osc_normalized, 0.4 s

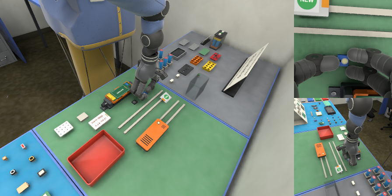R 556 -77 807, 1 -3 -100, 15 -99 4, 10, tips 0 -17 159, 15 16 161, -15 16 161. Camera 908 -417 1325, -47 47 -75, 64 76 8

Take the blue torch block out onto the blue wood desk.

[0.000, -0.001, 0.000, 0.000, 0.000, 0.000, 0.76, 0.000, -0.092, 0.032, 0.000, 0.086, 0.026, 0.000, 0.087, 0.026]
